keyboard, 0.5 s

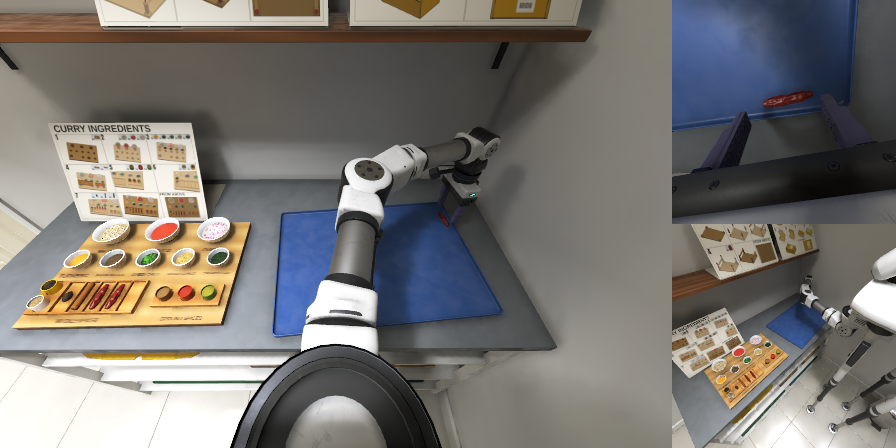R 353 532 544, -1 100 -1, -17 0 98, 76. Base. Head 0 48. Camera 591, 0 74 67, 100 0 0

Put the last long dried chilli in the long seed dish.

> f37 w2 q1
